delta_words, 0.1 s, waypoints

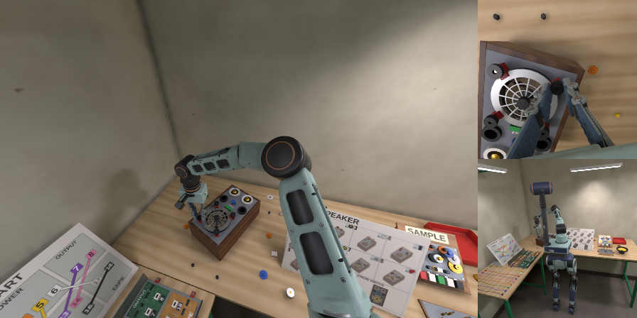R -179 621 448, 0 100 1, -99 0 13, 23. Base. Head 17 35. Camera 1575, 0 57 82, 100 0 0

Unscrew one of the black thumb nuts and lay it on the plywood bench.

R down 1 tipnear 1 ccw 39 close 10 B500500500
